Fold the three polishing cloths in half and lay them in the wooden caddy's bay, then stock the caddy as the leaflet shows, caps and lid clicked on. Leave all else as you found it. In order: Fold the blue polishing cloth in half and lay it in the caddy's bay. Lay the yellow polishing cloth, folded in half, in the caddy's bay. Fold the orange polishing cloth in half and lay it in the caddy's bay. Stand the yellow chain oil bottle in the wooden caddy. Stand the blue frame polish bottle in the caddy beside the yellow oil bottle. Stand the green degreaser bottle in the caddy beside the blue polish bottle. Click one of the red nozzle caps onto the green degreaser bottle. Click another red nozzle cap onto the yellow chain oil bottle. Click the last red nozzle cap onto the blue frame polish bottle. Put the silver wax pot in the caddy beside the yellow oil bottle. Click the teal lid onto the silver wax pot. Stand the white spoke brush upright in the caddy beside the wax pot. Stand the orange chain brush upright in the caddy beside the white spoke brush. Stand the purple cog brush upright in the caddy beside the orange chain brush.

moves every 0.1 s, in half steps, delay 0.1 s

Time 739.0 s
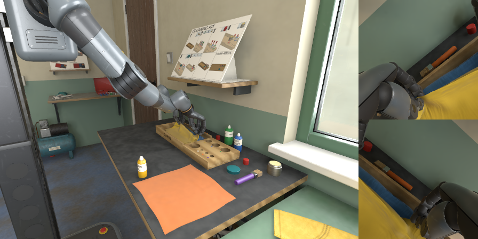C517 R520589485500600500586500551000t516554618i524555624m506561624r487554621e460512397 L497589525500600500414500449000t518450619i525438626m506440623r487447621e397498528

R504500503t500473505i501512500m500507500r499510499 L504500503t499523504i501495498m500492501r499490500
R504498503t500471506i501513501m500509501r499509499 L504498503t498526505i501492499m500491501r499491500
R502496502t501479504i501510501m500506501r499507500 L502496502t499521503r499492500
R502496502t501492501 L502496500t499508501m500498500
R502496500 L502494500t500501500i500499500
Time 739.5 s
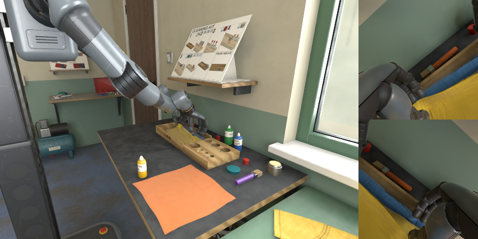C517 R521589486500600500586500551025t516527623i525568625m506569624r486566621e460512398 L498589526500600500414499449026t517475623i525432624m506431624r486434621e398498528

R502492500 L502492500
R502488500 L502490502i500501500
R500486500 L500486500t500499500
R498484500 L496484499
R493484494 L493484496
